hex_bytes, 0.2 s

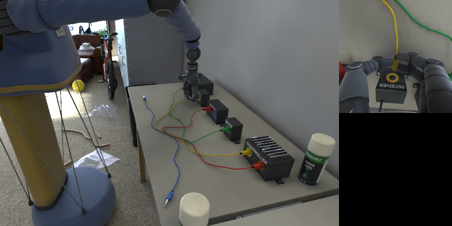R 126 533 1168, 0 100 0, -31 0 95, 5, tips 0 -15 158, 15 11 159, -15 14 160. Base. Camera 571, 0 47 88, 100 -1 0

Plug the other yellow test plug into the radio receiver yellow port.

7C17F37F97FB86980CFFF800800800800800800800800800800800800
